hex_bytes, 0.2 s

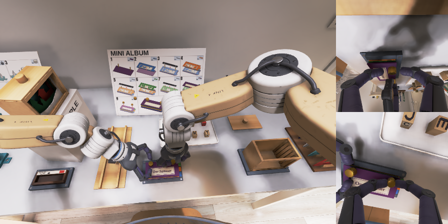R 22 581 223, 0 100 0, 96 0 28, 12, tips 0 -16 130, 0 13 130. L -62 581 217, 57 82 4, -8 0 100, 33, tips 0 25 130, 0 -25 130. Base. Camera 603, 0 77 63, 100 0 0

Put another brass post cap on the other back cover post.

7FC7F58007FD7FBD36FFE800800800800800800805800805800800800B08800800800800800800800800800
